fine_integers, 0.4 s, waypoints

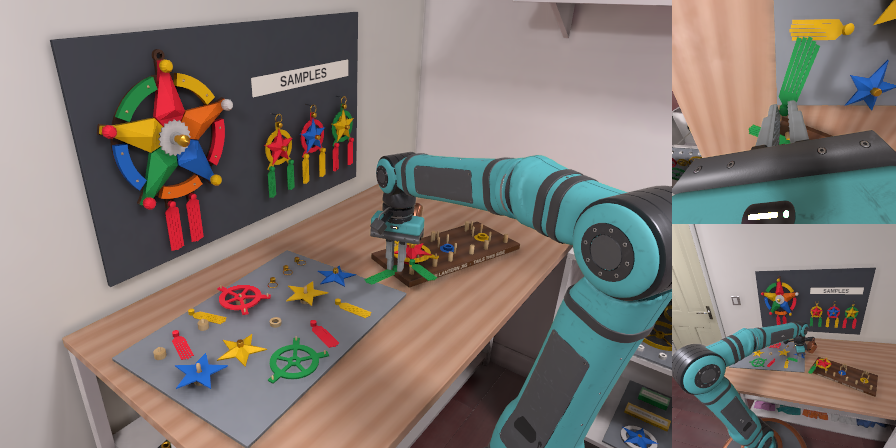R 367 -277 101, 0 0 -100, 100 2 0, 13. Camera 85 719 708, 36 -82 -44, -92 -39 -1
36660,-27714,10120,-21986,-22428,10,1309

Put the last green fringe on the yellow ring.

34836,-32696,10114,-15401,-27424,35,900
